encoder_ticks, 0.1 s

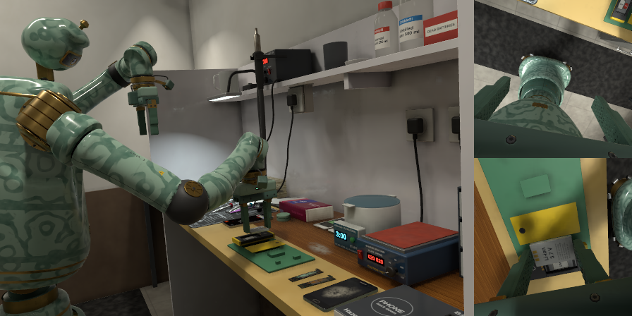R joints 57 27 -37 87 102 -142 2, 551 -235 815, 0 0 -100, -100 6 0, 53. L joints 134 13 -89 109 -91 106 -118, 347 -6 1093, 0 0 -100, 0 -100 0, 110. Torso joints 251. Camera 49 -1081 1103, 47 88 -10, 87 -48 -8
2693,2359,1622,3038,3211,437,2067,53,3570,2197,1037,3288,1009,3258,704,110,251

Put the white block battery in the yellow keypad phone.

2699,2320,1596,3031,3191,446,2095,52,3571,2196,1038,3288,1010,3259,704,110,251
